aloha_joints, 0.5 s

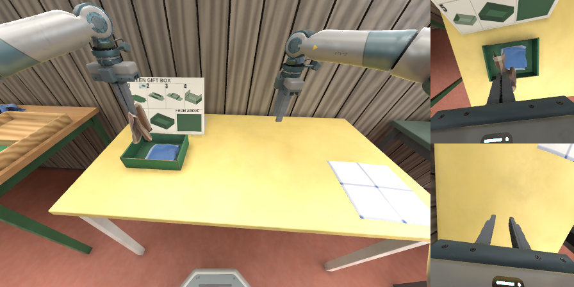R joints 116 36 -111 81 -69 88 -50, 685 -271 183, 0 0 -100, -100 -1 0, 36. L joints 113 46 -93 90 106 -103 42, 626 314 236, 0 0 -100, -6 -100 0, 3. Torso joints 555. Base. Head 0 41. Camera 140 0 507, 75 0 -66, 0 -100 0
[1.964, 0.797, -1.621, 1.564, 1.842, -1.800, 0.731, 0.02, 2.029, 0.626, -1.942, 1.407, -1.203, 1.541, -0.871, 0.28, 0.555, 0.000, 0.000, 0.000, -0.002, 0.722]

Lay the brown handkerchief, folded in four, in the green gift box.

[1.951, 0.744, -1.608, 1.580, 1.852, -1.785, 0.791, 0.03, 2.029, 0.626, -1.942, 1.408, -1.203, 1.541, -0.871, 0.28, 0.555, 0.000, 0.000, 0.000, -0.005, 0.722]
